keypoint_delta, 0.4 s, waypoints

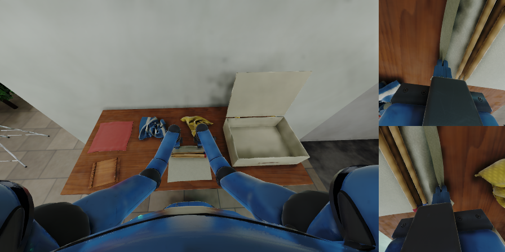R 77 860 449, -1 100 1, -4 -1 100, 2. L -93 860 442, 0 100 1, 4 1 -100, 2. Base. Camera 874, 0 80 60, 100 0 0

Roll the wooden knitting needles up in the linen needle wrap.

R501503498500500493499501502 L500504498500501493500501502 B500500500
